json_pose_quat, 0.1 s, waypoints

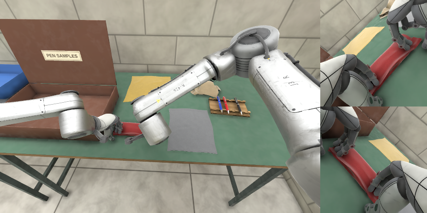R 505 -4 839, 5 -1 -100, 100 8 5, 25, tips 15 29 134, 25 71 135, 7 71 135, -11 44 72. L 534 146 839, 5 -1 -100, -89 45 -5, 25, tips 15 -30 135, 25 -71 135, 7 -71 135, -11 -72 131. Base. Camera 135 -9 1372, 72 -9 -69, -12 -99 0
{"right": {"position": [0.505, -0.004, 0.839], "rotation": [0.023, 0.677, 0.736, 0.012], "gripper": 0.025, "thumb": [0.015, 0.029, 0.134], "index": [0.025, 0.071, 0.135], "middle": [0.007, 0.071, 0.135], "ring": [-0.011, 0.044, 0.072]}, "left": {"position": [0.534, 0.146, 0.839], "rotation": [0.017, -0.522, 0.852, -0.018], "gripper": 0.025, "thumb": [0.015, -0.030, 0.135], "index": [0.025, -0.071, 0.135], "middle": [0.007, -0.071, 0.135], "ring": [-0.011, -0.072, 0.131]}, "base": [0.000, 0.000, 0.000]}

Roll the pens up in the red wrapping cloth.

{"right": {"position": [0.501, -0.003, 0.837], "rotation": [0.002, 0.677, 0.736, 0.000], "thumb": [0.015, 0.030, 0.134], "middle": [0.007, 0.072, 0.135]}, "left": {"position": [0.529, 0.147, 0.837], "rotation": [0.003, -0.522, 0.853, -0.001], "index": [0.024, -0.071, 0.135], "middle": [0.006, -0.070, 0.135]}}
